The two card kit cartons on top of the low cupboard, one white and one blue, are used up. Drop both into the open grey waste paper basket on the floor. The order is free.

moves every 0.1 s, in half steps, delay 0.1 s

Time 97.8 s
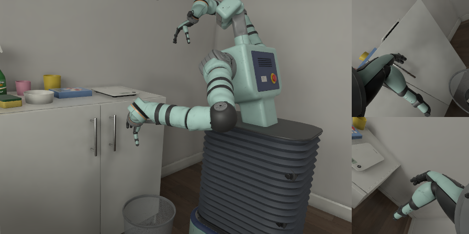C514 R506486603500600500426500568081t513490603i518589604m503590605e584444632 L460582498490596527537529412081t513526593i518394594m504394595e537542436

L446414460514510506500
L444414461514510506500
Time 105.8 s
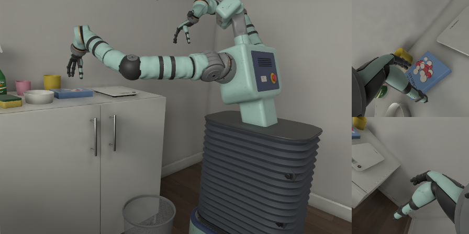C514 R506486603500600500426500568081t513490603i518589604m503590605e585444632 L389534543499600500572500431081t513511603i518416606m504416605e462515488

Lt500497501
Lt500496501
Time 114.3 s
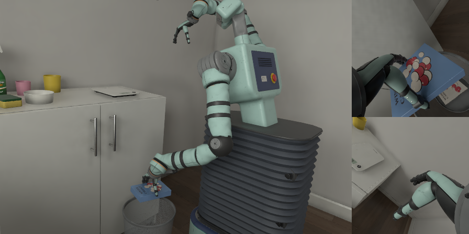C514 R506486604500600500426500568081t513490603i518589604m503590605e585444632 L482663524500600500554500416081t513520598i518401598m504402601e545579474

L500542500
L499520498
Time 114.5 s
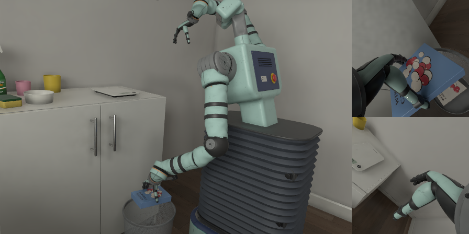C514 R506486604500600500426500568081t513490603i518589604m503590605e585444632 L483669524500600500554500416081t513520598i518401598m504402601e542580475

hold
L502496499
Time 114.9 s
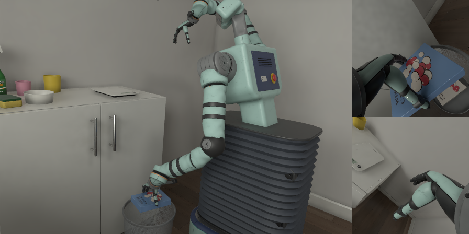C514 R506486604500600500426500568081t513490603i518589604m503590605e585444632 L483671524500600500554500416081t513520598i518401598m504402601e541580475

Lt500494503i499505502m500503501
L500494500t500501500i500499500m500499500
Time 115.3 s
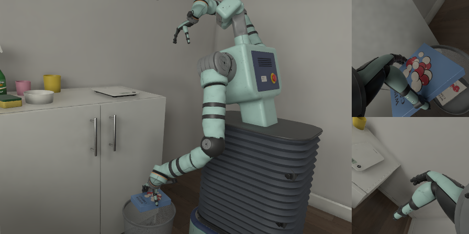C514 R506486604500600500426500568081t513490603i518589604m503590605e585444632 L482671524500600500554500416081t513521598i518400598m504400600e541580475

L502474499t499503498i500497498m500496497
L502456499t500505496i500495496m500493495
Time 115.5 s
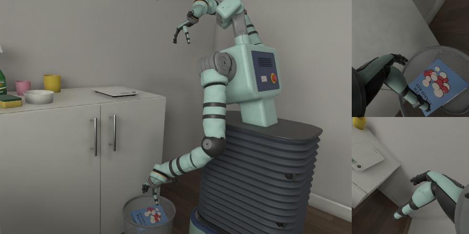C514 R506486604500600500426500568081t513490603i518589604m503590605e585444632 L482669524500600500554500416081t514523596i518399597m504399599e543580474

L502436499m500495496
L500424500
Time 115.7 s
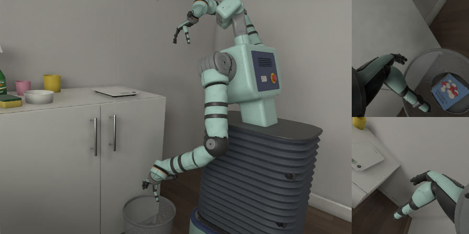C514 R506486604500600500426501568081t513490603i518589604m503590605e584444632 L483662524500600500554500416081t513526594i518396594m504395596e546578472

L500414500e531488484
L500408500e529488485
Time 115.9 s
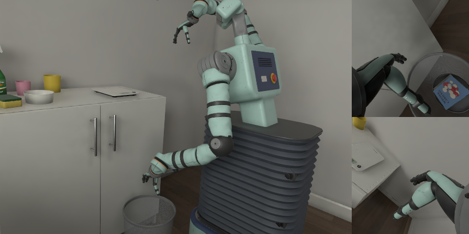C514 R506486604500600500426500568081t513490603i518589604m503590605e584444632 L482653524500600500554500416081t513527593i518395594m504394595e550577470

L500408500e521486481
L502412499e513486481
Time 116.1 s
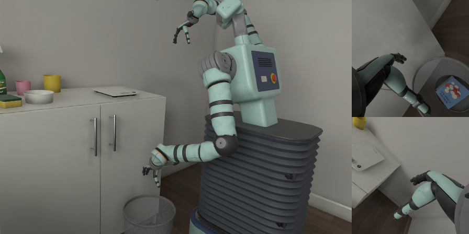C514 R506486604500600500426501568081t513490603i518589604m503590605e584444632 L482643524500600500554500416081t513527593i518395594m504394595e553575468

L502422499
L501434502
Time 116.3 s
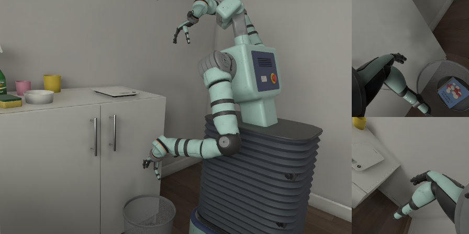C514 R506486604500600500426500568081t513490603i518589604m503590605e584444632 L482635524500600500554500416081t513527593i518395594m504394595e554574466

L501448502
L500460500
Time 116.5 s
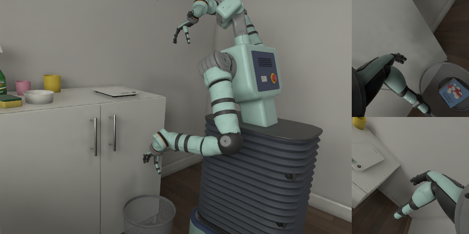C514 R506486604500600500426500568081t513490603i518589604m503590605e584444632 L483629524500600500554500416081t513527593i518395594m504394595e554573465

L502476499
hold
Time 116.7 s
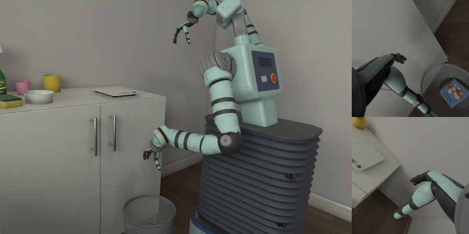C514 R506486604500600500426500568081t513490603i518589604m503590605e584444632 L483627524500600500554500416081t513527593i518395594m504394595e554572464

L502496499
hold
hold
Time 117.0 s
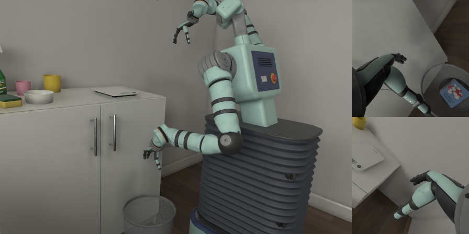C514 R506486604500600500426500568081t513490603i518589604m503590605e584444632 L483626524500600500554500416081t513527593i518395594m504394595e554572464

hold
L501498502
L499498502
hold
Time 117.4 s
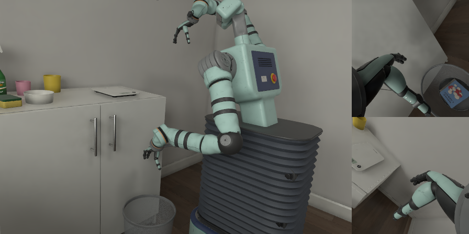C514 R506486604500600500426500568081t513490603i518589604m503590605e584444632 L482627524500600500554500416081t513527593i518395594m504394595e554572464

hold
hold
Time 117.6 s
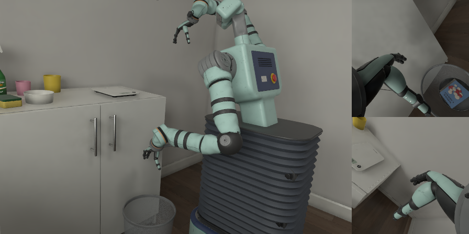C514 R506486604500600500426500568081t513490603i518589604m503590605e584444632 L482627524500600500554500416081t513527593i518395594m504394595e553572464

hold
hold
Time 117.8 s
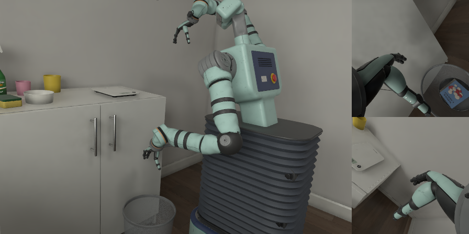C514 R506486604500600500426500568081t513490603i518589604m503590605e584444632 L482627524500600500554500416081t513527593i518395594m504394595e553572464

hold
hold
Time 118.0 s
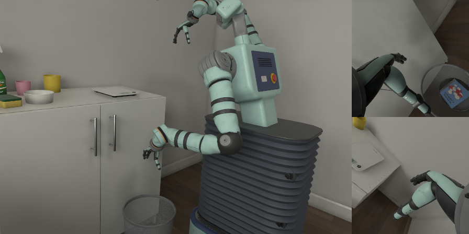C514 R506486604500600500426500568081t513490603i518589604m503590605e584444632 L482627524500600500554500416081t513527593i518395594m504394595e553572464

hold
hold
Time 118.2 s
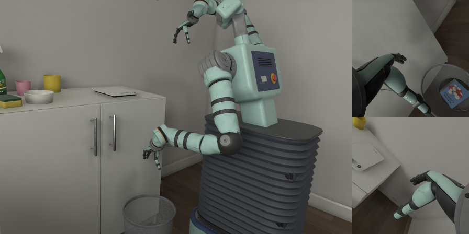C514 R506486604500600500426500568081t513490603i518589604m503590605e584444632 L482627524500600500554500416081t513527593i518395594m504394595e553572464

done
